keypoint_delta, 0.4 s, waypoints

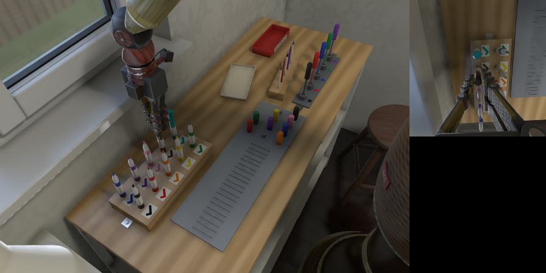R -161 615 578, 1 100 0, 83 -1 -55, 14. Camera 755, -4 76 65, 100 6 0

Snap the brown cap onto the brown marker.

R501499499511499492487500508
